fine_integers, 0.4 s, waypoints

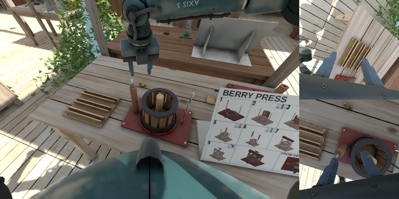R 489 33 267, 20 4 -98, 19 -98 0, 52. L 336 460 302, 34 0 -94, 94 -3 34, 56. Base. Head 0 49. Camera 108 0 541, 66 0 -75, 0 -100 0
48938,3327,26654,-30877,-3025,-3252,5219,33553,45975,30231,20672,20018,3681,5630,0,0,0,1,8477

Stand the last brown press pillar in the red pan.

49218,-11416,26902,-30890,-3013,-3188,5219,33550,45943,30245,20691,20014,3699,5629,2,2,-1,0,8469
